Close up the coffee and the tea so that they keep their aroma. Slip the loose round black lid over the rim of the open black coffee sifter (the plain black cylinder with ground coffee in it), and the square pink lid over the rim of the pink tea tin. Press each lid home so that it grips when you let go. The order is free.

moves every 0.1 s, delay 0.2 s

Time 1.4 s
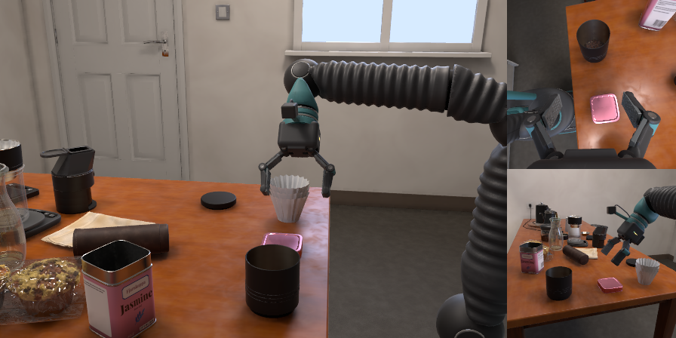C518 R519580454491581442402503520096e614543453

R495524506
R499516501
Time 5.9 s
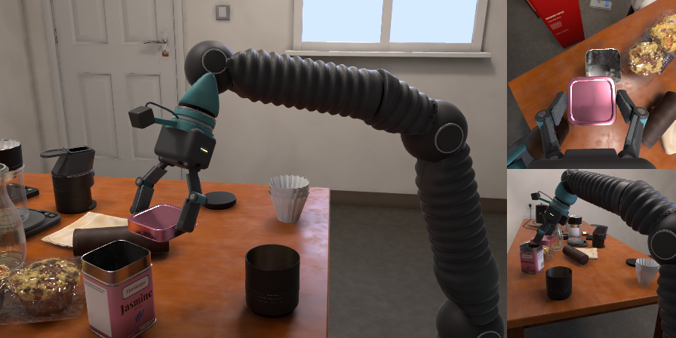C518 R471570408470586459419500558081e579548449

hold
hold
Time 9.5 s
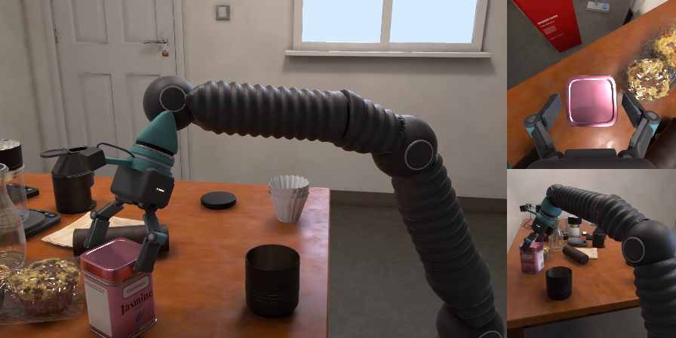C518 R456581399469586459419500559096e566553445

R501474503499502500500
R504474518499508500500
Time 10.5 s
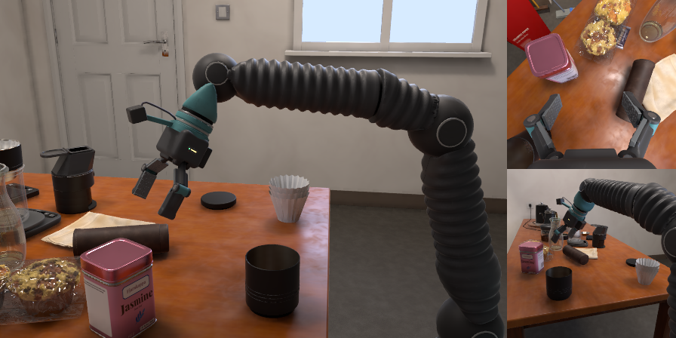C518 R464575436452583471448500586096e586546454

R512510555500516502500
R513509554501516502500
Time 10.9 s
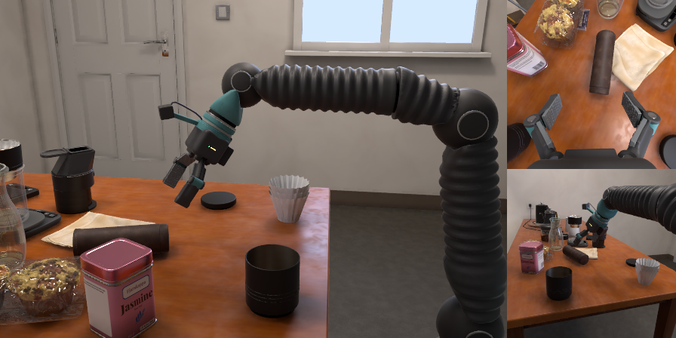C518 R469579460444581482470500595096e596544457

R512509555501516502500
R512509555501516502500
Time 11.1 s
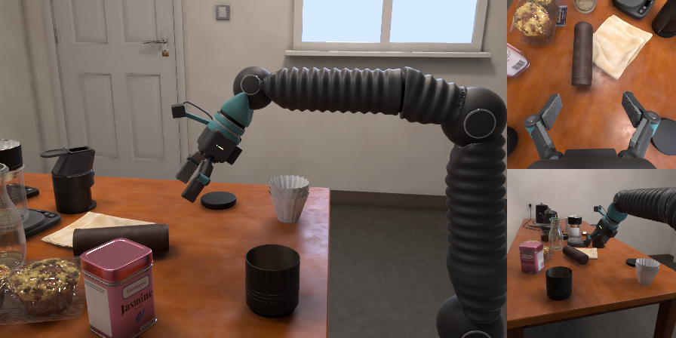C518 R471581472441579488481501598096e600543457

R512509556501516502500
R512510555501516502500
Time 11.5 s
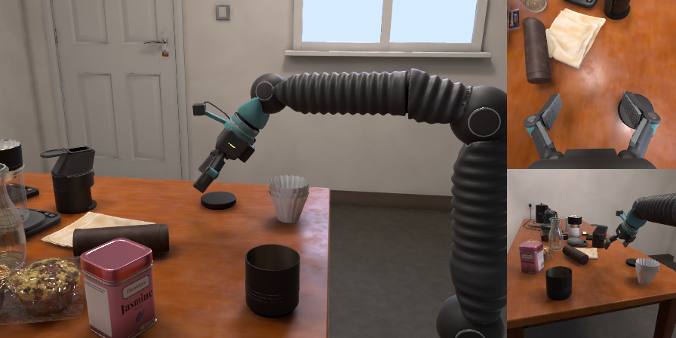C518 R477585495437577502504500600096e603543458

R509507543501513501500
R507506534501510501500
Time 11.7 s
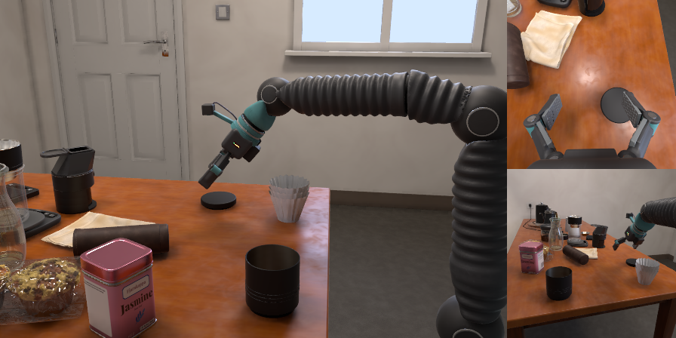C518 R479587506437577509515500599096e603543458

R505504524501507501500
R502502513
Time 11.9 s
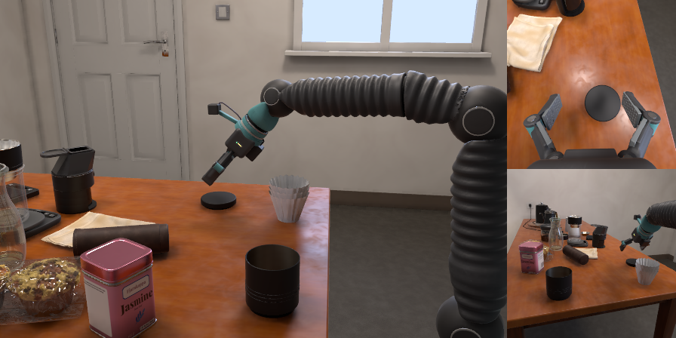C518 R481588514437576514522500598096e602543459

R501500505500502500500
hold
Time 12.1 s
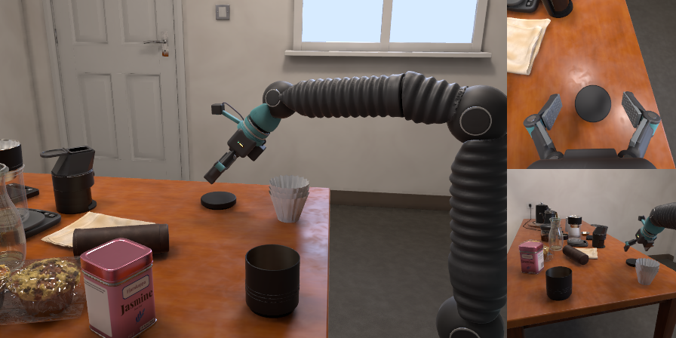C518 R481588517437576516525500597096e602543459

R499500499
hold
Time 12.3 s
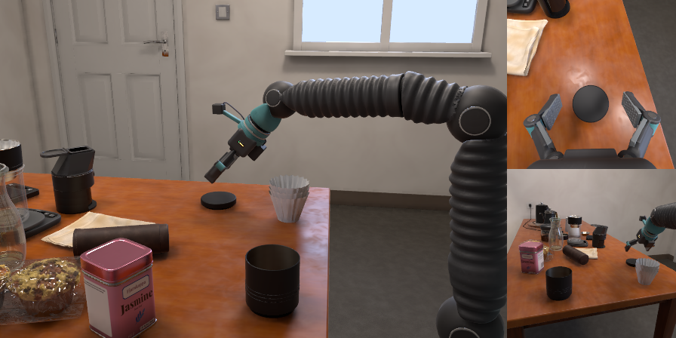C518 R481588517437576517526501597096e602543459

hold
hold
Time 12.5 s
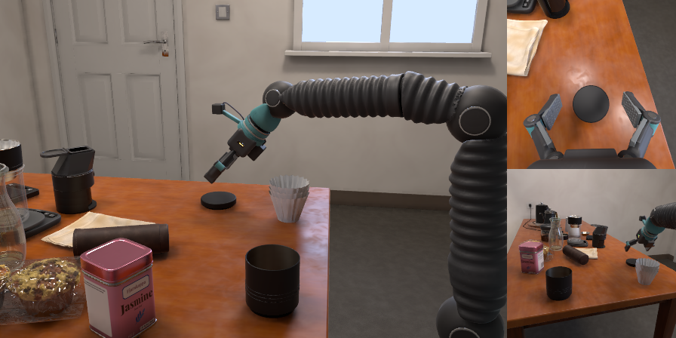C518 R481588517437576517526500597096e602543459

R500513499
R500526497
R499531497
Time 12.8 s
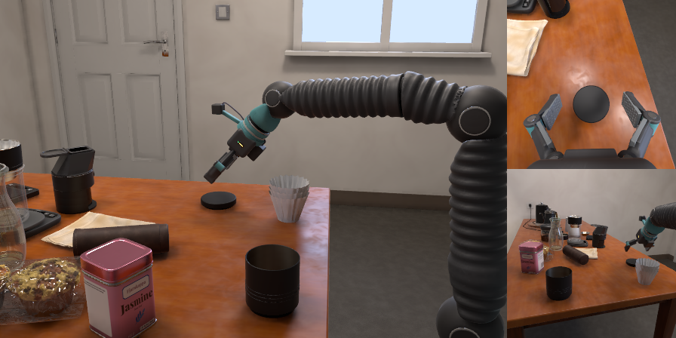C518 R481589517437576517526500597096e602543459

R500527499
R500521500
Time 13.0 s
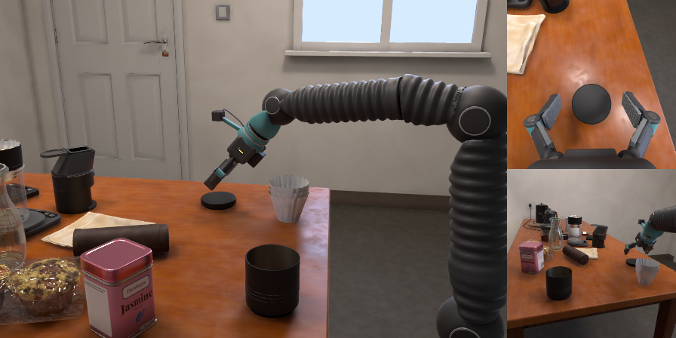C518 R481596516437576517526500597096e601543459

R501514500
R500507500
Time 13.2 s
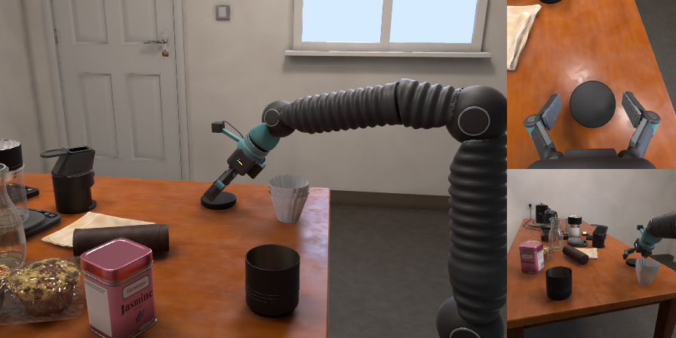C518 R481601516437576517526500597096e601543460

hold
R500500500
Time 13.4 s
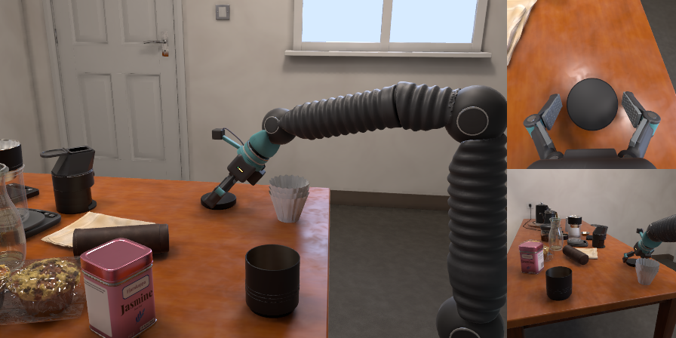C518 R481604516437576517526500597096e601543460

R501500500500500500472
hold
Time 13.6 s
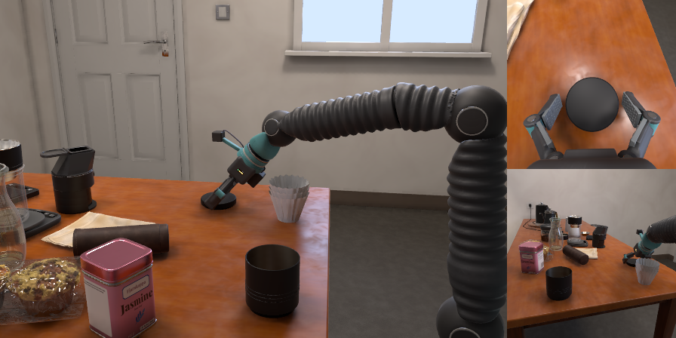C518 R481604516437576517526500597096e601543460

R500500500
hold
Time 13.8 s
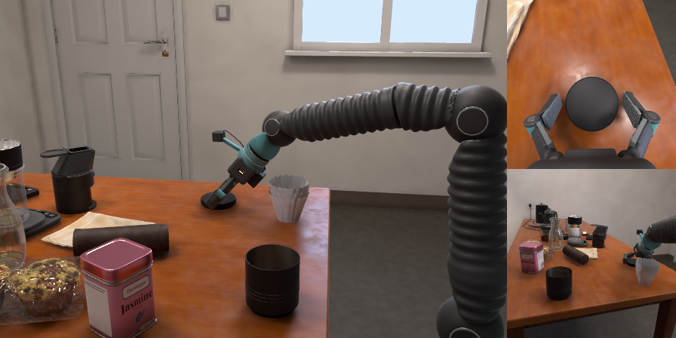C518 R481604516437576517526500597096e601543460

hold
hold
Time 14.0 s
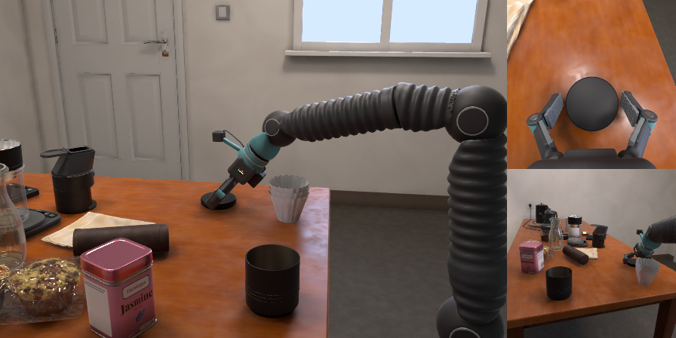C518 R481604516437576517526500597083e601543460

hold
hold
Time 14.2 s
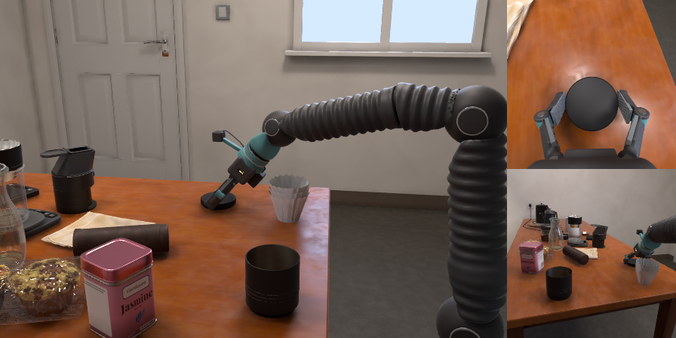C518 R481604516437576517526500597082e601543460

R500486500500499500500
R501473497500497500500
R506469484500493500500
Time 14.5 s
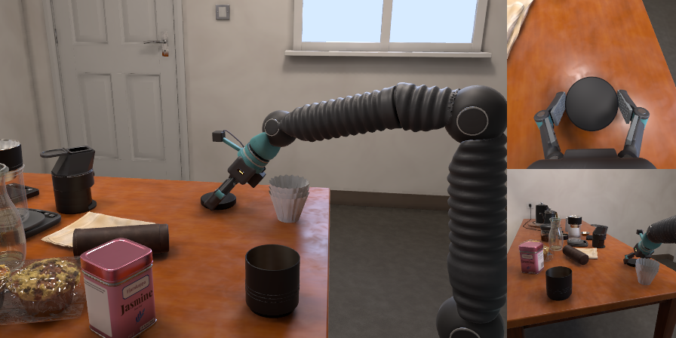C518 R481604516437576517526500597082e601543460

R510473470500488500500
R514479458500485500500
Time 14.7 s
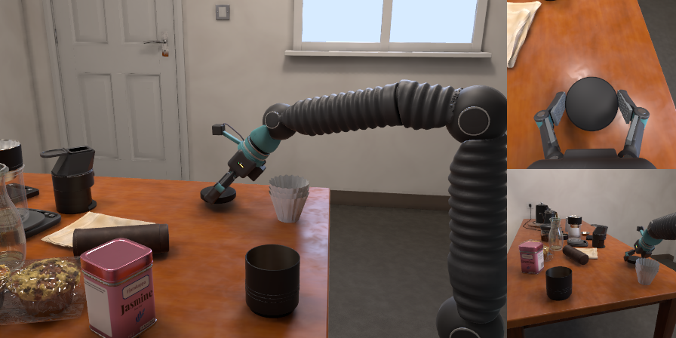C518 R482597515437576515523500597082e603543458

R516486452500483500500
R518489449500483500500
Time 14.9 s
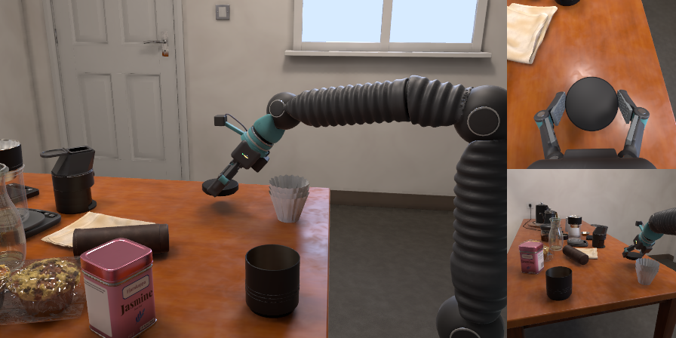C518 R484591507435576509513500599082e608543456

R518490449499483500500
R518490449499484500500
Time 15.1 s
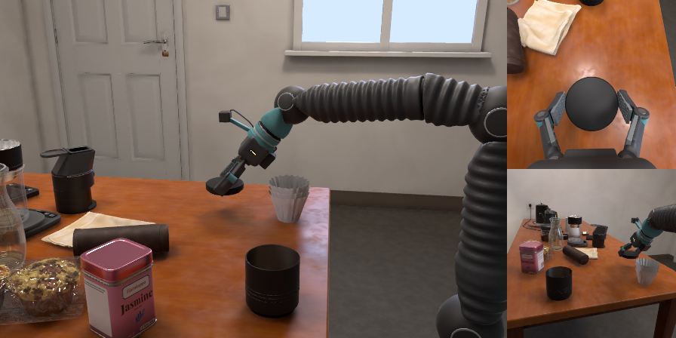C518 R488589497435576501501499600082e614543453

R518490449499484499500
R518490449499483499500
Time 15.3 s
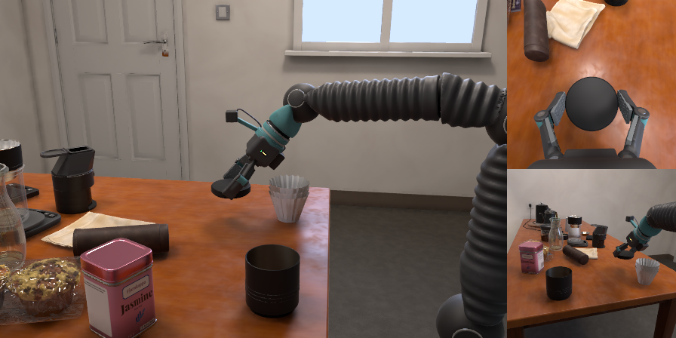C518 R492586486435575493489499599082e620543451

R518490449499483500500
R518490449499483500500
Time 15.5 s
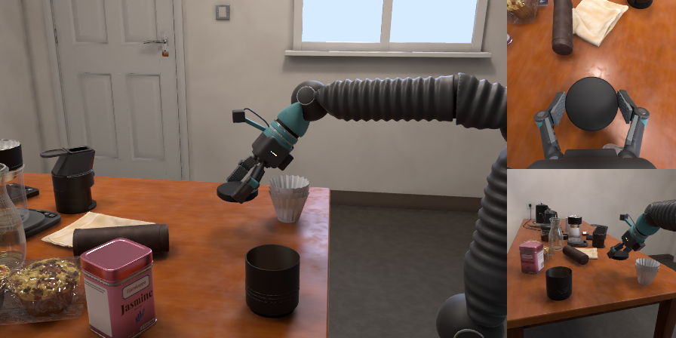C518 R496584475436576486478499598082e624544450

R518490450499484499500
R516491456499486499500
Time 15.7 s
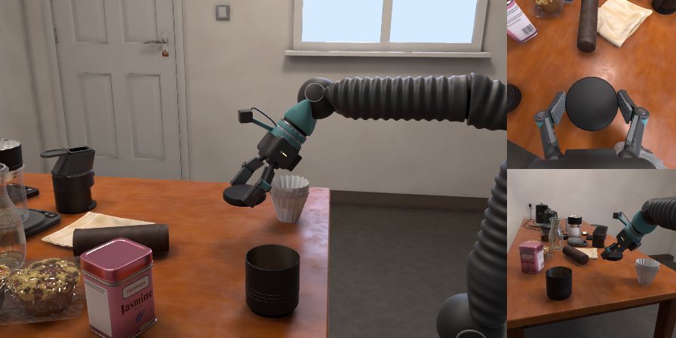C518 R500582464438576478466499594082e629545449

R514492462500487500500
R510495470500490500500
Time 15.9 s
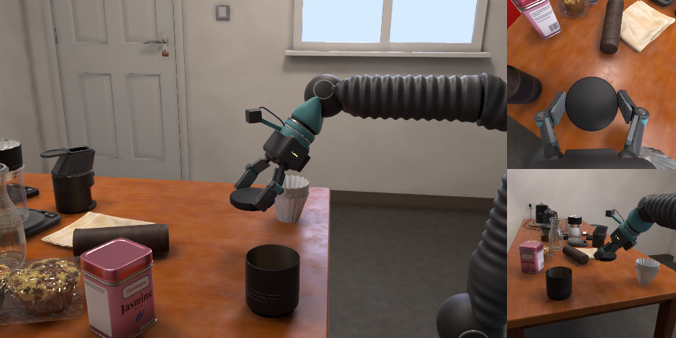C518 R504580454441576472456500590082e632545450

R507496478499493500500
R504498488499496500500
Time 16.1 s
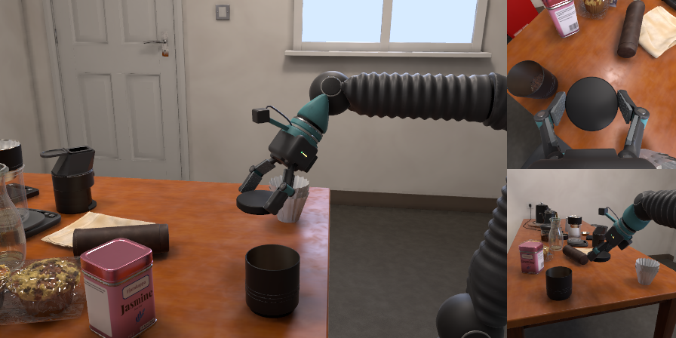C518 R506578446444576467449499586082e634546451

hold
hold
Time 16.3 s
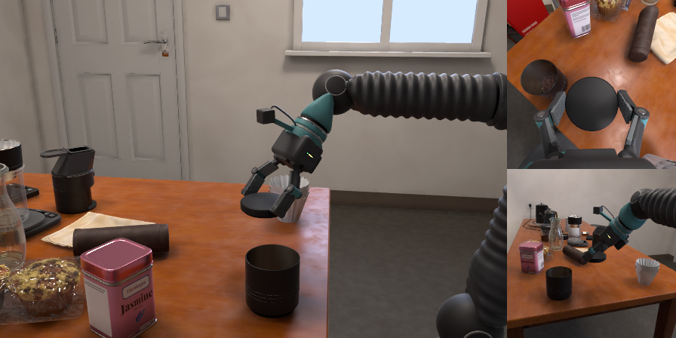C518 R508577443445576464445500584082e635546452

hold
hold
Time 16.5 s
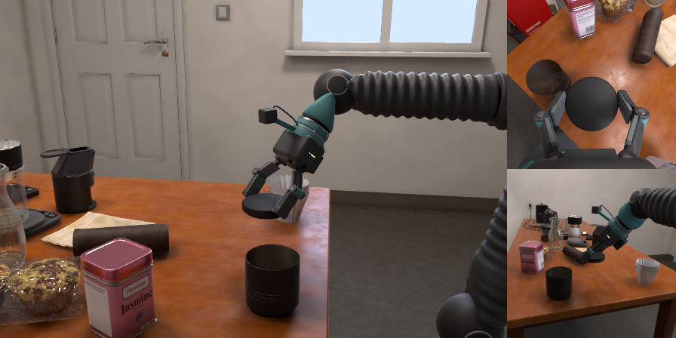C518 R508577442446576464445500583082e635546452

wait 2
R501500485
R502500468
R503500456
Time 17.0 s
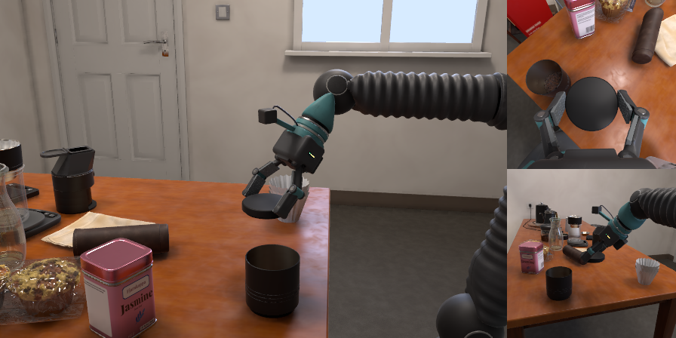C518 R508577442446576464445500583082e635546453

R503500452
R503500454
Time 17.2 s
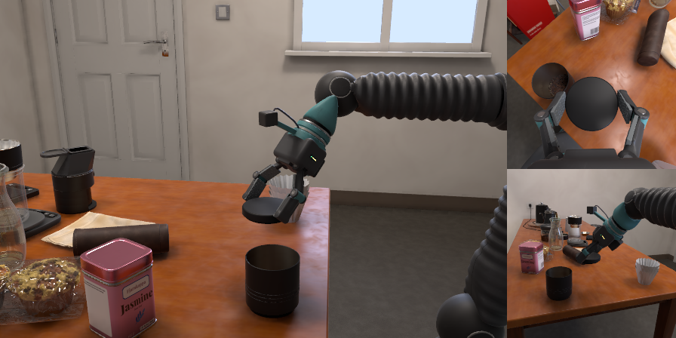C518 R508578433446576464445500583082e636546456

R502502461
R501507473499499500500
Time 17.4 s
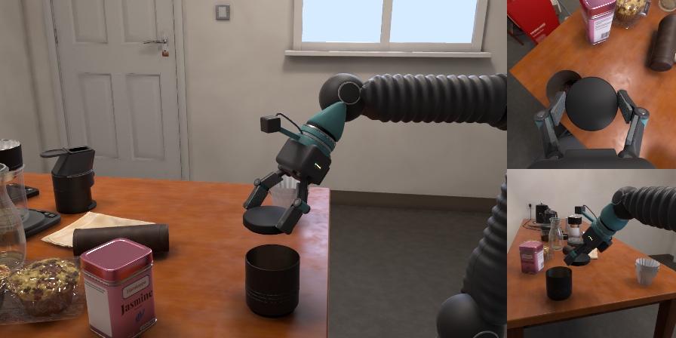C518 R509578423445576465445499583082e635546460

R501511484
R501511493
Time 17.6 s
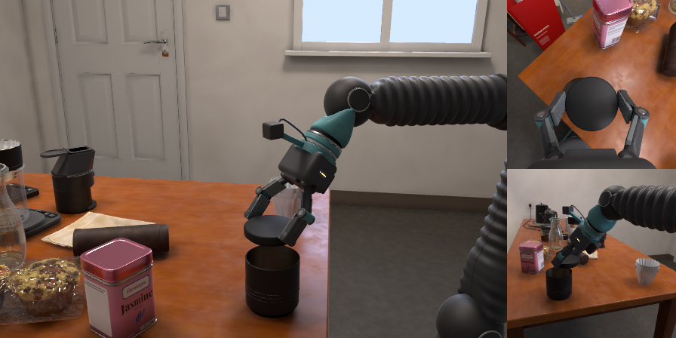C518 R510578415445576464445500583082e633546461

R500508498
R500508501
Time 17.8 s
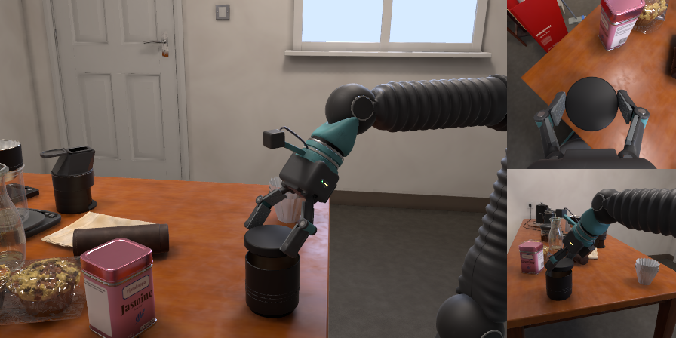C518 R510581412446576464444500583082e633546462

R500508501
R500507500
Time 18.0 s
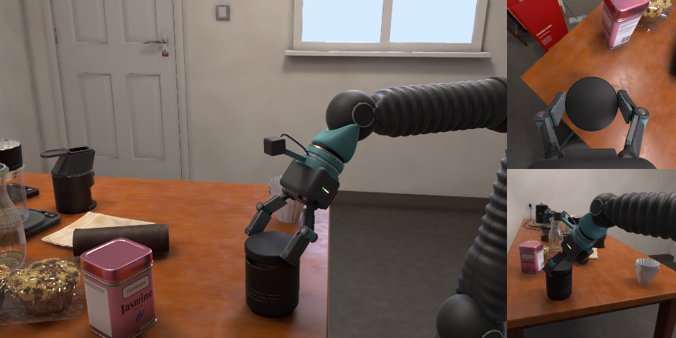C518 R510583412446576463444500583082e633546462

R500506500
R500507500
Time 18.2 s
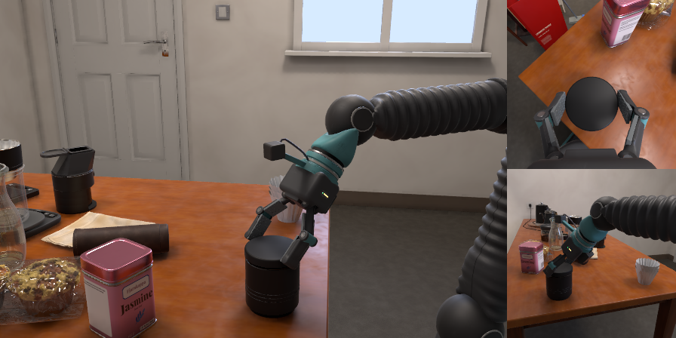C518 R510584412446576463444500583082e633546462

R500509500
hold
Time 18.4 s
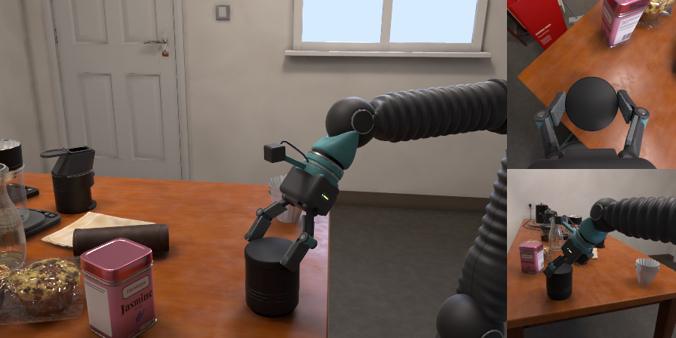C518 R510584412445575463444500583082e634546462

hold
R500505500
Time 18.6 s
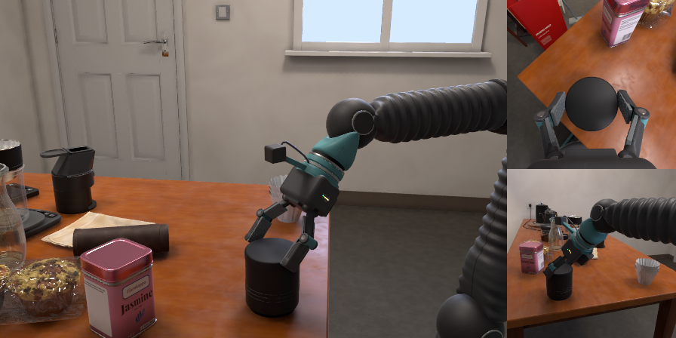C518 R510585412445575463444500583082e634546462

R500502500501500499514
R500501500
hold
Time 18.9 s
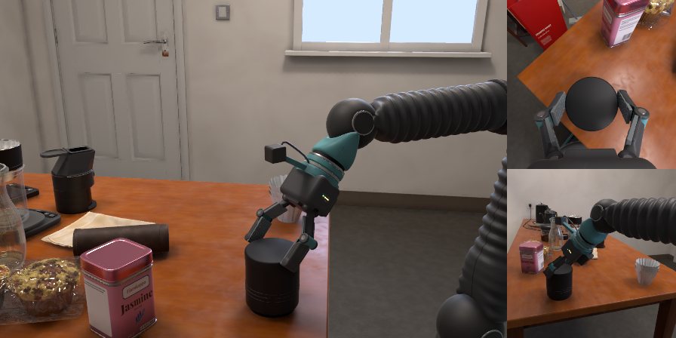C518 R510585412445575463444500583082e634546462

hold
hold
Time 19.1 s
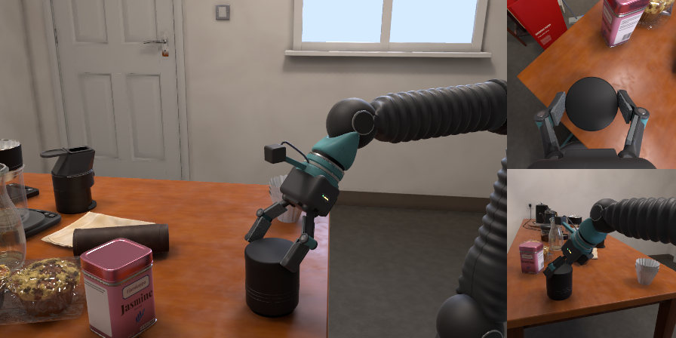C518 R510585412445575463444500583082e634546462

hold
R500498500
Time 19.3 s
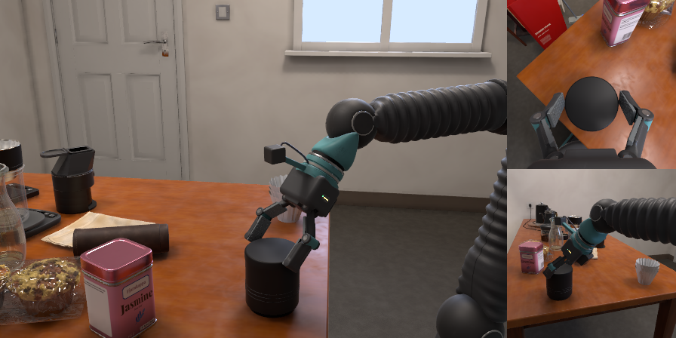C518 R510585412446576464444500583096e633546462

R500488500
R501476501
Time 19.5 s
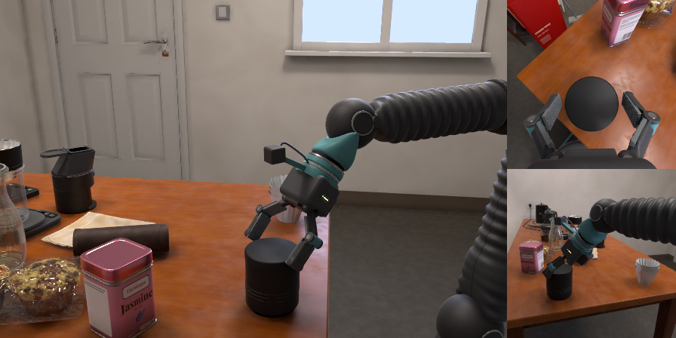C518 R510585412446576464444500583096e633546462

R506467504
R511464508
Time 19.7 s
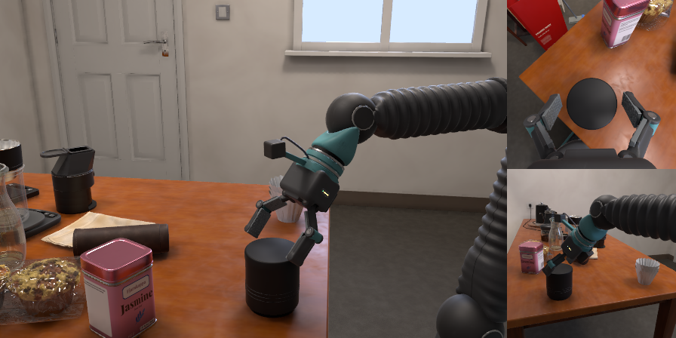C518 R510580412446576464444500583096e633546462

R515467511
R517474511
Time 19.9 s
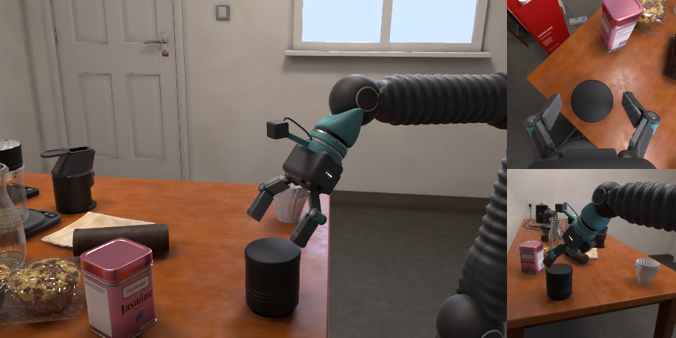C518 R512572414446576464444500583096e635546462

R516480510
R512486508
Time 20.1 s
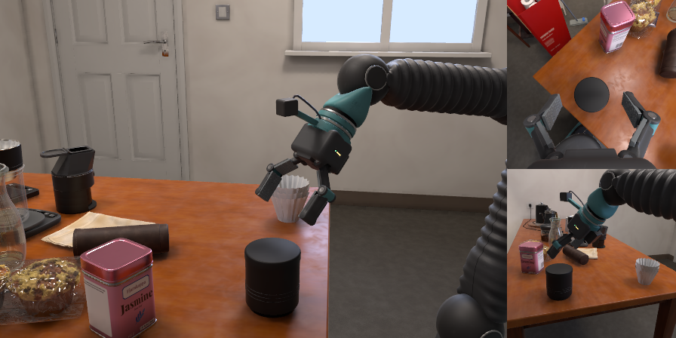C518 R516566417446576464444500583096e638547462

R506493504
hold
